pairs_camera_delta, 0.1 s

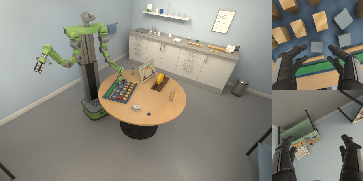R -1011 -203 1520, -37 92 -7, 62 19 -76, 126, tips 18 -74 147, 18 74 147, -18 74 147, -18 -74 147. L -226 -81 2151, -6 79 61, -58 47 -66, 56, tips 18 36 146, 18 -36 147, -18 -36 147, -18 36 147. Base. Camera 1332, 6 -79 -61

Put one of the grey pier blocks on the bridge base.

R: position x=+0 y=+0 z=+0 thumb thumb_x=+0 thumb_y=+0 thumb_z=+0 index index_x=+0 index_y=+0 index_z=+0 middle middle_x=+0 middle_y=+0 middle_z=+0 ring ring_x=+0 ring_y=+0 ring_z=+0 | L: position x=-1 y=+5 z=+5 rotation rx=+0.1 ry=+0.3 rz=-0.4 grip=+1 thumb thumb_x=+0 thumb_y=+0 thumb_z=+0 index index_x=+0 index_y=+0 index_z=+0 middle middle_x=+0 middle_y=+0 middle_z=+0 ring ring_x=+0 ring_y=+0 ring_z=+0 | base forward=+0 left=+0 turn_left=+0.0
